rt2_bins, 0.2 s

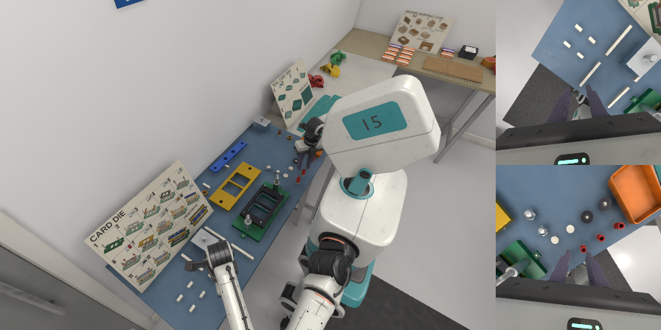R 299 -283 963, 2 -1 -100, -71 -70 -1, 37. L 311 384 1001, 0 0 -100, 70 -71 0, 38. Base. Camera 126 569 1896, 33 -57 -75, -86 -51 2

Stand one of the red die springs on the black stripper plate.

0 125 120 122 131 130 128 182 128 128 128 128 128 128 180 128 128 128
